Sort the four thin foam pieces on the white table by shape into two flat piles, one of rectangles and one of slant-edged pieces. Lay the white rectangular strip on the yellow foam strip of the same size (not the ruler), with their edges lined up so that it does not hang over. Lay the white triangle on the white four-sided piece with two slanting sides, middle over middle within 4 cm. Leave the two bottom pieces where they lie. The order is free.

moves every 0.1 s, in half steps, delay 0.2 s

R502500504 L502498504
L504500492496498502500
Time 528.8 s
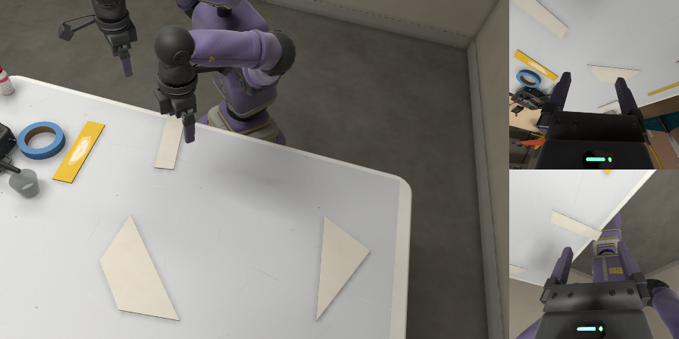C555 R438664436500600500450500587068e447629490 L478653382500600500550500413068e522627410

L509500476488496504500e502512486
L518500455480494505500
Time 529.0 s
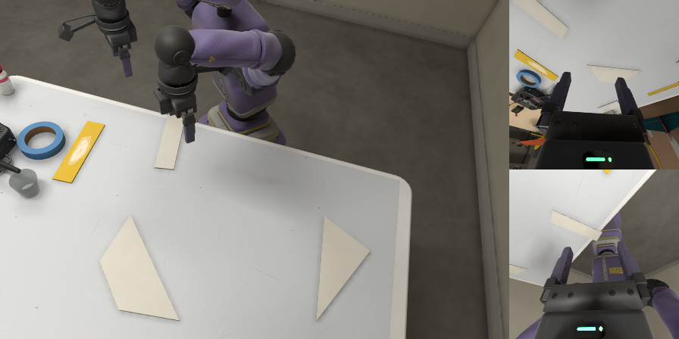C555 R438664436500600500450500587068e447629490 L478653381500600500550500413068e522627410

L526500435472490507500
L535496421466490507500
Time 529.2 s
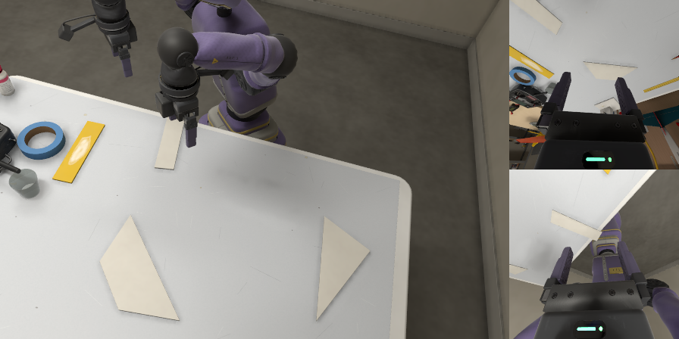C555 R438664436500600500450500587068e447629490 L479653377498600494551496414068e523628409

L541492417462490503500
L549490416460492499500
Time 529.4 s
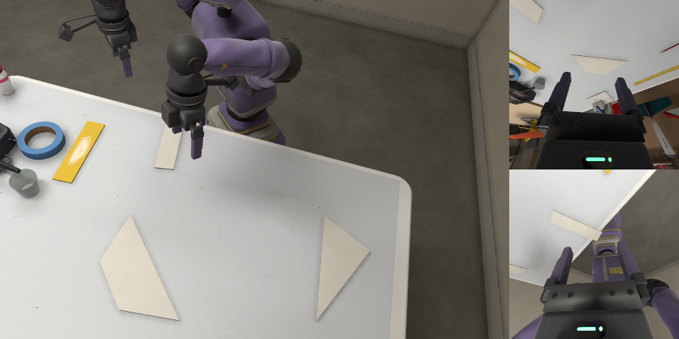C555 R438664436500600500450500587068e447629490 L482653369496598483555488417068e525629408

L557488418462494497500
L563486422462494495500
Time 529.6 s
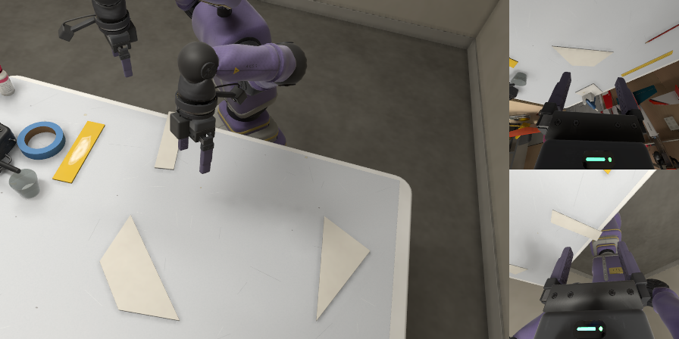C555 R438664436500600500450500587068e447629490 L487653359496595469558477422068e528630407

L567482424460494491500
L570480428460496487500
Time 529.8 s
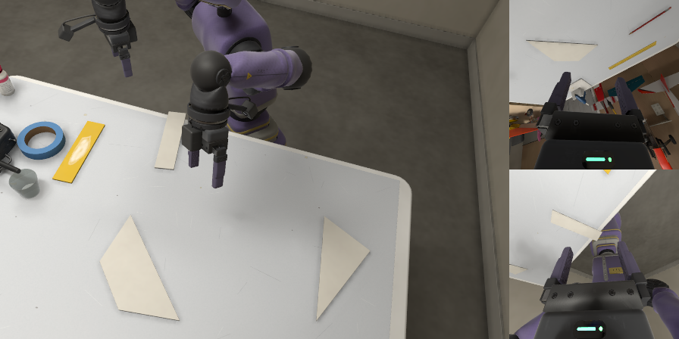C555 R438664436500600500450500587068e447629490 L493652350498590457559466427068e530632407

L574478432462498485500
L576478439465498483500
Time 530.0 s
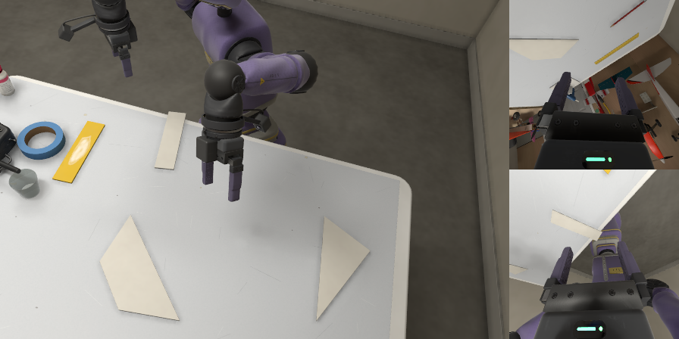C555 R438664436500600500450500587068e447629490 L502649340503581441558451435068e535634406

L576478445467500479500
L576478451469500475500
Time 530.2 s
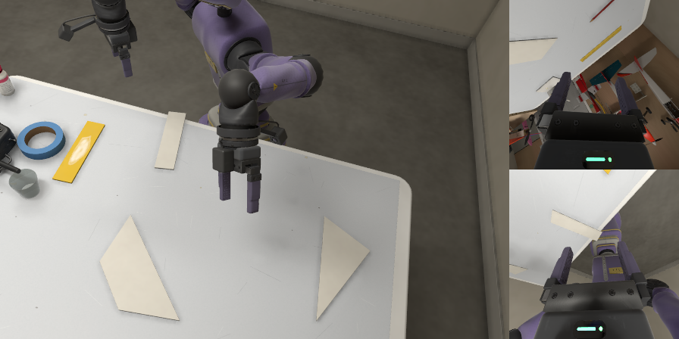C555 R438664436500600500450500587068e447629490 L508648334507575434556442441068e537635406

L576478457471502473500
L573480460473504471500e518512501
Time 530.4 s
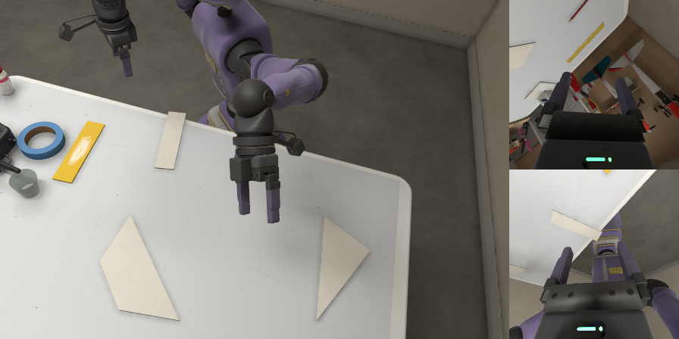C555 R438664436500600500450500587068e447629490 L516645328512566426551431448068e540637406

L571482466475502469500
L569482472477504467500
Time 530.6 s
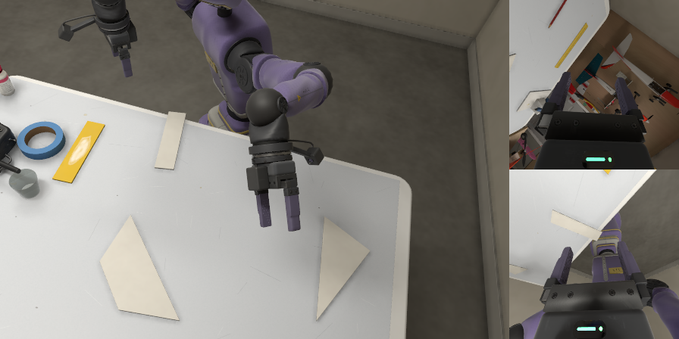C555 R438664436500600500450500587068e447629490 L524644322517556419543422455068e542639405

L565484476479506467500
L561488478481506467500
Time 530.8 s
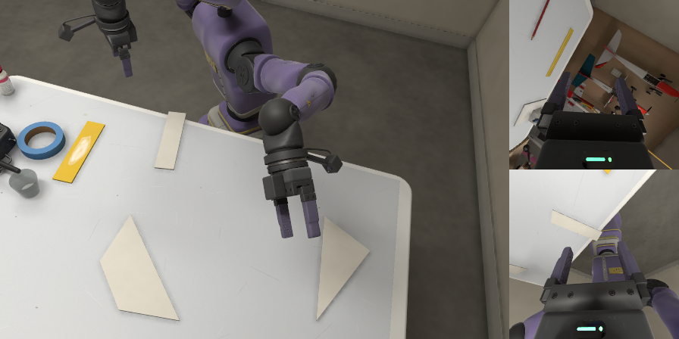C555 R438664436500600500450500587068e447630490 L534641318523544413529412463068e546641406

L555490482485506465500
L551494486487508464500
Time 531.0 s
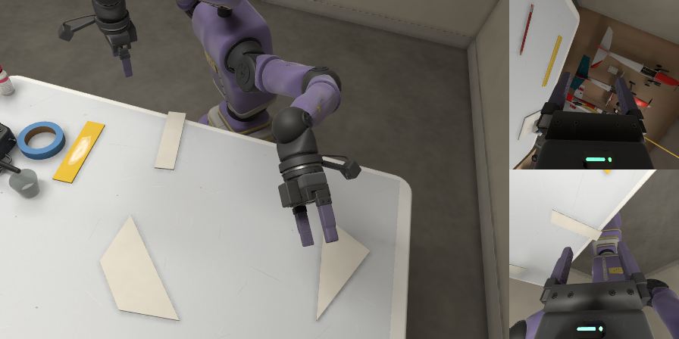C555 R438664436500600500450500587068e447630490 L540640315525535410517407469068e549644406

L546496488489510464500
L542500491491510464500
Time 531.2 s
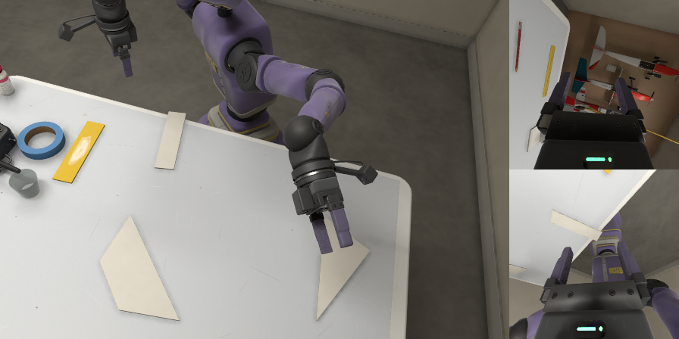C555 R438664436500600500450500587068e447630490 L545640313527529408507404472068e550644407

L538504493493510464500
L532508493495510464500
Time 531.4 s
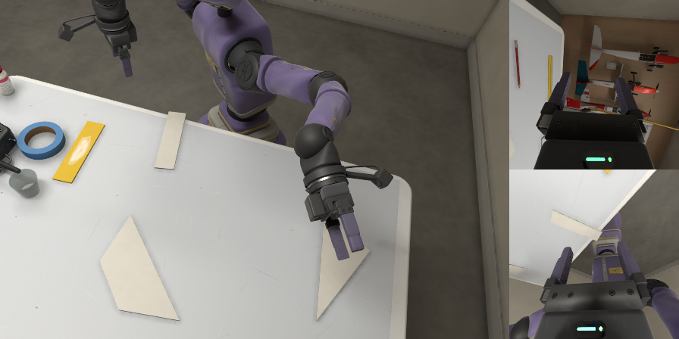C555 R438664436500600500450500587068e447630490 L549640311526522406493403475068e552646407

L528512495497512466500
L524516497501512466500
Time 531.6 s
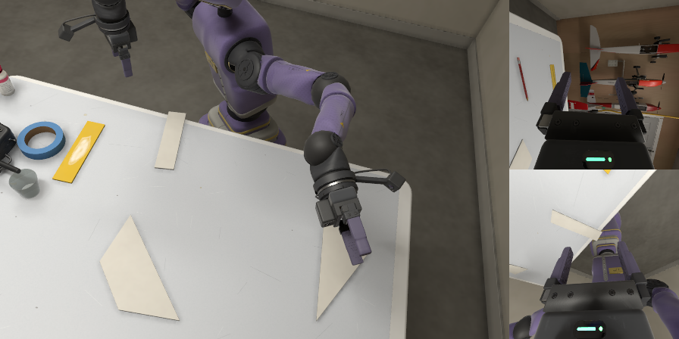C555 R438664436500600500450500587068e447630490 L553641310525516405478405478068e554647408

L522520499501512466500
L518524499503514466500
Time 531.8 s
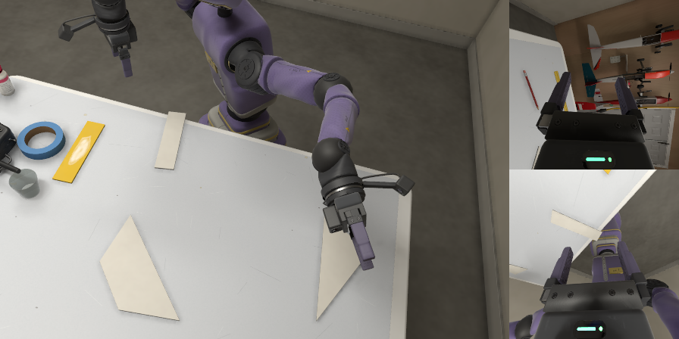C555 R438664436500600500450500587068e447630490 L557643308522512403461410480068e556649409

L514526500505516466500
L512530502505516466500
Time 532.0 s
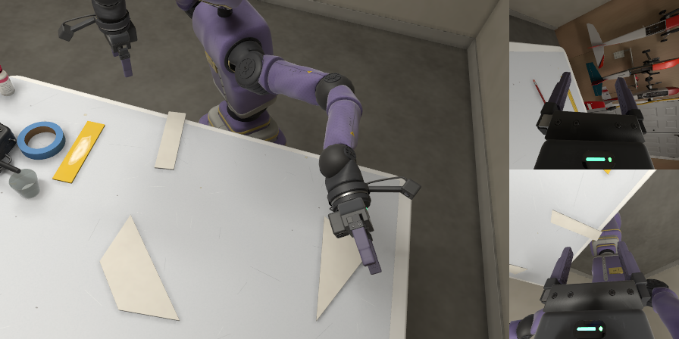C555 R438664436500600500450500587068e447630490 L558645308519511402452414481068e557649410

L510534504507516468500
L508538504509518468500
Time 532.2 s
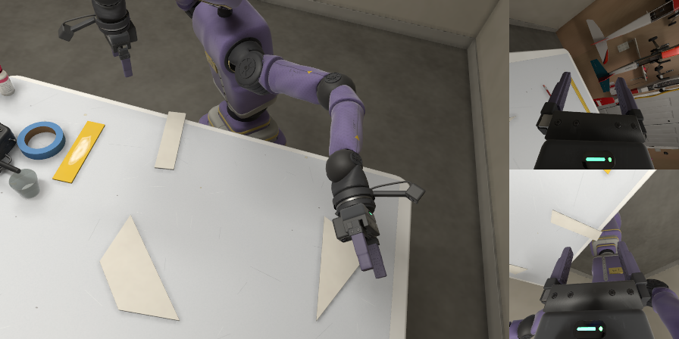C555 R438664436500600500450500587068e447630490 L560648308514510402440422483068e557649410

L506542506509518468500
L504546508509518470500
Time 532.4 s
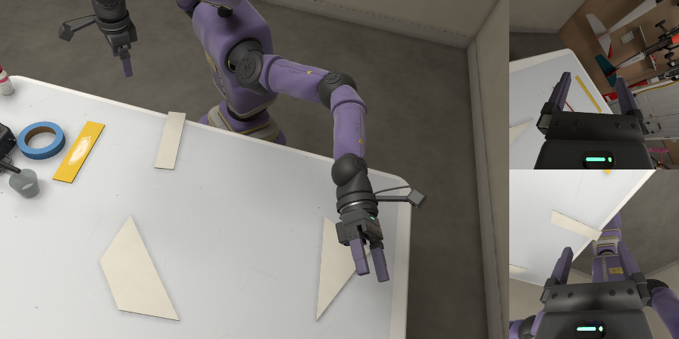C555 R438664436500600500450500587068e447630490 L561652307509512401430431485068e558649411

L504548510511518470500
L504550512513520470500
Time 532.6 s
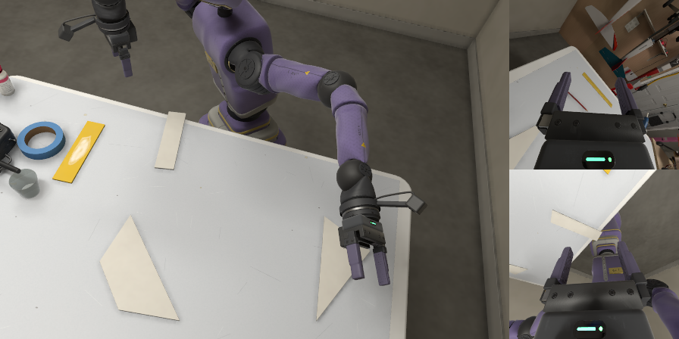C555 R438664436500600500450500587068e447630490 L561659308502515401419442489068e558648411

L501552516515520472500
L499556518515520472500
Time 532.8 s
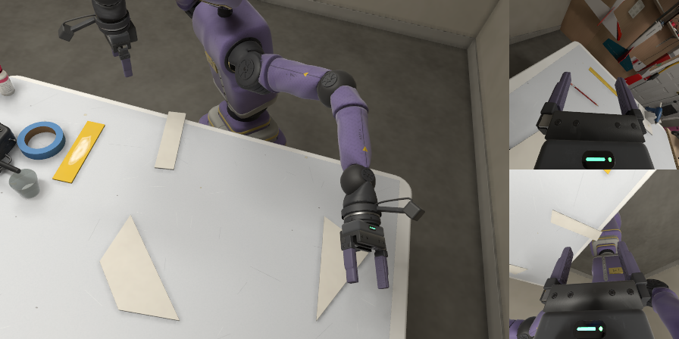C555 R438664436500600500450500587068e447630490 L562663308499518402414450492068e557648411

L499558520515522472500
L499560522517522475500
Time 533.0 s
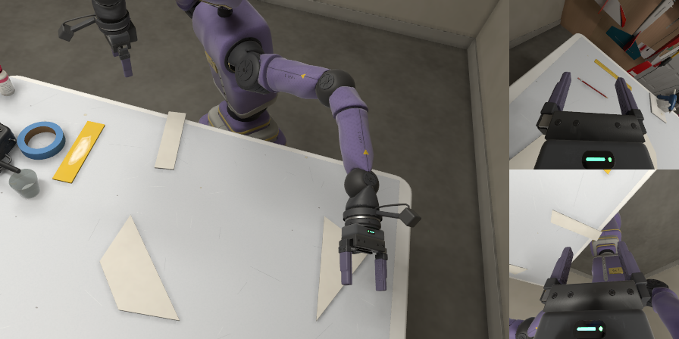C555 R438664436500600500450500587068e447630490 L562669310493524403408460496068e556647411

L499560524517522477500
L499562528519522477500
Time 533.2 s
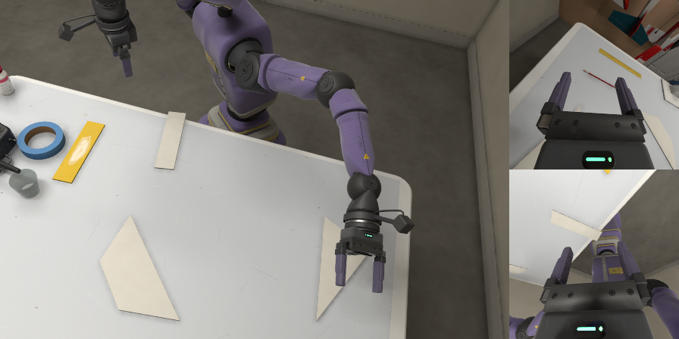C555 R438664436500600500450500587068e447630490 L562676312488531406405470503068e557648411

L499562530519524477500
L501562534519524477500
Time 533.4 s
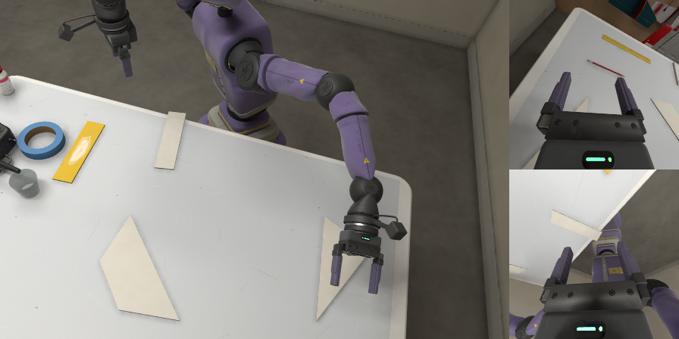C555 R438664436500600500450500587068e447630490 L562685315482540410403480511068e556649410

L501562536519524479500
L501562538521524481500
